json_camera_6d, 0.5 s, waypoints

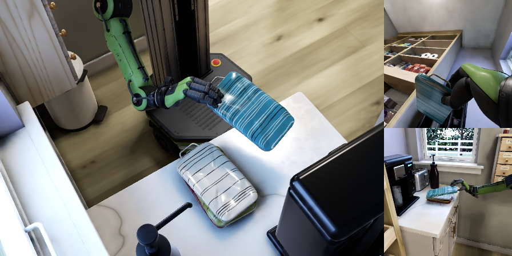R 66 -76 1283, 93 36 -11, 8 -47 -88, 12, tips 16 31 124, 21 59 125, 4 58 125, -12 56 121. Camera 2149, -5 -52 -85
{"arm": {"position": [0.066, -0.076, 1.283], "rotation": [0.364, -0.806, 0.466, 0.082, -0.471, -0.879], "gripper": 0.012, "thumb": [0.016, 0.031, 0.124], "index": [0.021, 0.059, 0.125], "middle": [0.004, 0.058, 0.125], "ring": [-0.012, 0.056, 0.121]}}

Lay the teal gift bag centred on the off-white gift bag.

{"arm": {"position": [-0.057, -0.012, 1.232], "rotation": [0.418, -0.782, 0.462, 0.241, -0.395, -0.887], "gripper": 0.000, "thumb": [0.016, 0.051, 0.118], "index": [0.020, 0.047, 0.121], "middle": [0.004, 0.053, 0.122], "ring": [-0.012, 0.054, 0.121]}}
